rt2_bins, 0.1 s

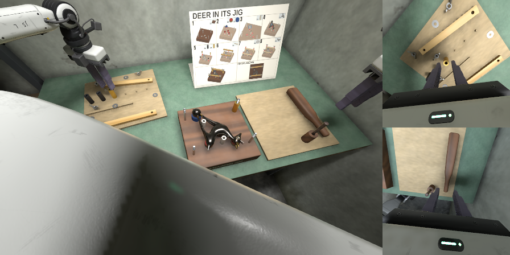R 629 -298 163, 0 0 -100, 61 -79 0, 44. L 416 552 85, 0 0 -100, 12 -99 0, 34. Base. Head 25 59. Camera 131 28 540, 46 22 -86, 42 -91 0

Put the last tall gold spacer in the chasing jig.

0 128 128 128 128 128 128 167 128 128 125 128 128 128 187 128 128 128 128 128
